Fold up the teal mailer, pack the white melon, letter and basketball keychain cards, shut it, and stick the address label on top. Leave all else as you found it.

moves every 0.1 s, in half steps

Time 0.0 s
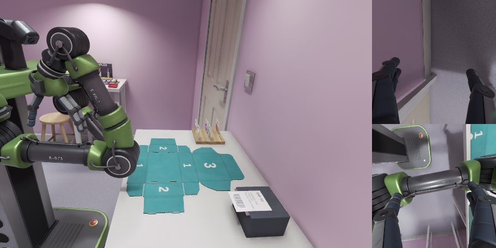C523 R407565389500600500600500497126t500425646i512574647m488574647e451591391 L516725451546588487411546499126t500575645i512426647m488426647e424650479

R497500501 L498498499t500499500i500501500m500501500
L487510500501500498500t500491500i500509500m500509500
L469526499500502494500t500488500i500512500m500512500
L444544493498510487500t500489500i500511500m500511500
L421554486495524482500t500489500i500511500m500511500
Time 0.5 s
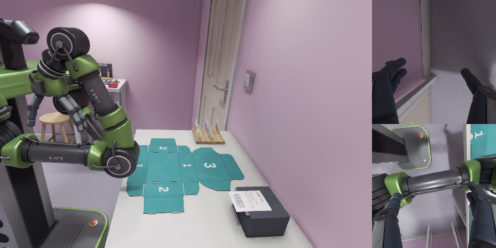C523 R407566389500600500600500497126t500425646i512574647m488574647e451591391 L511730450549586485413550501107t500563646i512438647m488438647e419654480

R498498499 L404556478494536479500t500489500i500511500m500511500
L401548473492548479500t500489500i500511500m500511500
L401536473494554479500t500489500i500511500m500511500
L403526474494556479500t500489500i500511500m500511500
L402518478494558479500t500497500i500502500m500502500
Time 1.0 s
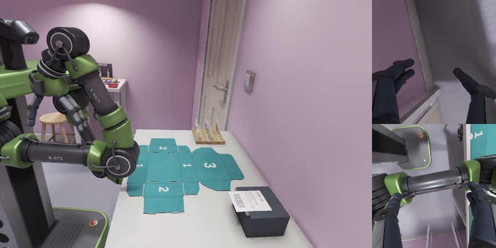C523 R407565389500600500600500497126t500425646i512574647m488574647e451591390 L492738445552578464426562526075t500546646i512455647m488455647e396669484

L402512480496558480500t500486498i500511499m500511499
L400508483497558482500t500499500i500501500m500501500
L401504488497558482500t500486498i500511499m500511499
L400500492497558482500t500502500i500500501m500500501
L397496495500558481500t500502500i500499500m500499500
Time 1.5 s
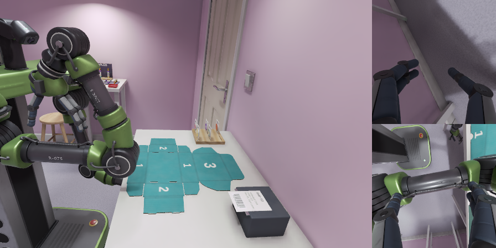C523 R407565389500600500600500497126t500425646i512574647m488574647e451591390 L472739442543570443450571550060t500538645i512461647m488461647e377675490

L395492501500558481500i500497500m500497500
L392490504502558482500
L390488511502558482500
L388484522504558480500
L384480535505558478500
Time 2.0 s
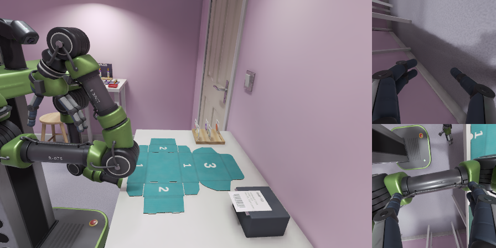C523 R407565389500600500600500497126t500425646i512574647m488574647e451591390 L450737444526567430482574564066t500542645i512459647m488459647e359676495

L381474545507556477500
L377470552507554477500
L376464555509552478500
L377458558511548478500
L379450558513544477500
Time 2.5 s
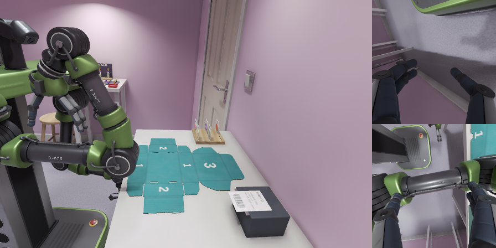C523 R407565389500600500600500497126t500425646i512574647m488574647e451591390 L426730455511568427518570569066t500542645i512459647m488459647e335673500

L390448551513536479500
L407450542510528482500
L435462528506518487500
L464476516
hold
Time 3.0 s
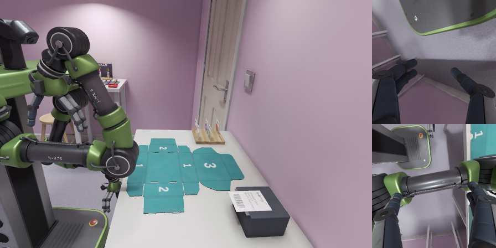C523 R407565389500600500600500497126t500425646i512574647m488574647e451591390 L411723462507571430536564568066t500542645i512459647m488459647e317665501

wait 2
L498500499
R497498501 L498498499
R497492501e500494500 L498494499e502494501
R498486499e500486500 L500486500e502486501
R498476499e500478500 L500476500e502478501
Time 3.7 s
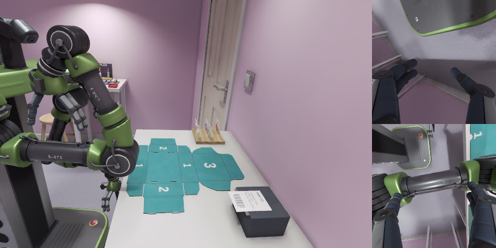C523 R407564389500600500600500497126t500425646i512574647m488574647e451590391 L411721462506571430536564568066t500542645i512459647m488459647e316664501

R498468499e500470500 L500468500e502470501
R498460499e500462500 L498458499e502460501
R498452499e500452500 L498450499e502452501
R496444499e500444500 L498444499e502448501
R496436499e500436500 L500436500e502446501
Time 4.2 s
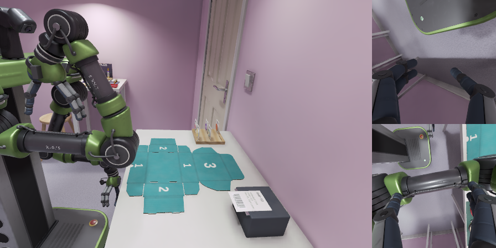C523 R407555389500600500600500497126t500425646i512574647m488574647e451582390 L411712462506571430536564568066t500542645i512459647m488459647e316656501

R498434499e500434500 L500434500e502446501
R498438499e500440500 L500438500e502446501
R497442501e500444500 L498444499e502446501
R497446501e500446500 L498446499e502446501
R497446501e500446500 L498446499e502446501
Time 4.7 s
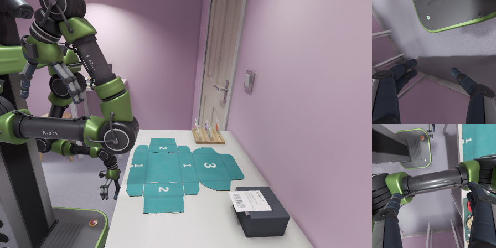C523 R407543389500600500600500497126t500425646i512574647m488574647e452570390 L411700462506571430536564568066t500542645i512459647m488459647e316645501

R498444499e500446500 L498444499e503446499
R498446499e500446500 L500446500e503446499
R498444499e500444500 L500444500e503446499
R498446499e500446500 L500444500e503446499
R498446499e500446500 L498446499e502446501
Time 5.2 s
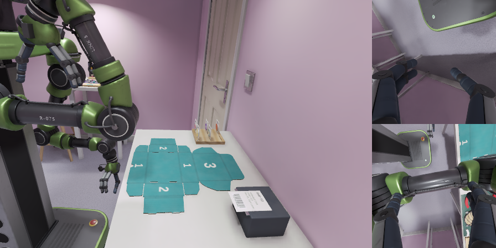C523 R407532389500600500600500497126t500425646i512574647m488574647e452559390 L411689462506571430536564568066t500542645i512459647m488459647e316635501

R498446499e500448500 L498446499e502446501
R498444499e500444500 L497444501e502446501
R498442499e500444500 L497442501e503446499
R496444499e500444500 L498444499e503446499
R496444499e500446500 L498444499e502446501
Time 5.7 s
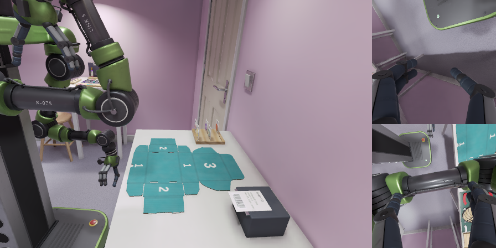C523 R407521389500600500600500497126t500425646i512574647m488574647e452548390 L411678462506571430536564568066t500542645i512459647m488459647e316624501

R496446501e500446500 L500446500e502446501
R497444501e500446500 L500444500e503446499
R497446501e500446500 L500444500e503446499
R498446499e500446500 L498444499e502446501
R498446499e500448500 L498446499e502446501
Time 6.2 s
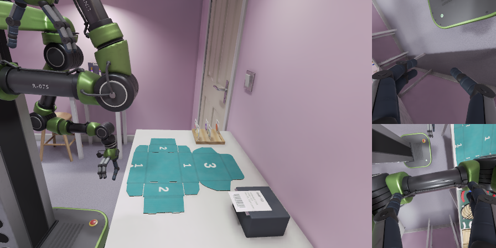C523 R407511389500600500600500497126t500425646i512574647m488574647e452537391 L411668462506571430536564568066t500542645i512459647m488459647e316613501

R498446499e500446500 L498446499e502446501
R498446499e500446500 L498446499e502446501
R498446499e500448500 L498446499e503446499
R498446499e500448500 L498448499e503446499
R496444499e500446500 L498444499e503446499
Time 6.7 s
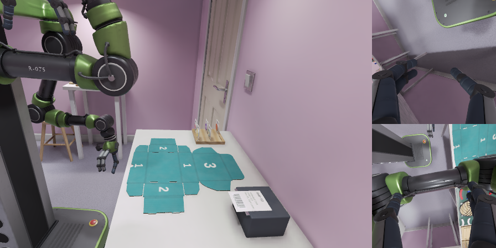C523 R407501389500600500600500497126t500425646i512574647m488574647e452527390 L411658462506571430536564568066t500542645i512459647m488459647e316602501

R496446499e500446500 L500446500e503446499
R496444499e500446500 L500444500e503446499
R498444499e500446500 L499444502e503446499
R497442501e500444500 L497442501e502446501
R497444501e500446500 L498444499e502446501
